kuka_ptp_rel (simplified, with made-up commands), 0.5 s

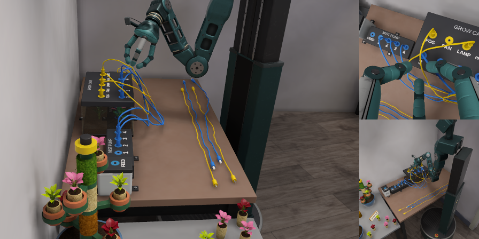R joints 29 7 144 64 -106 128, 423 -24 1059, 48 13 -87, -41 -84 -35, 28, tips 0 -22 152, 19 11 152, -19 11 152. Torso joints 722. Base. Camera 954 1228 1529, -46 -77 -45, -88 47 8

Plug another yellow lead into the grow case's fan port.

PTP_REL {A1 -9.53, A2 -7.57, A3 -0.60, A4 7.11, A5 1.94, A6 -13.77}
GRIP(28.2)
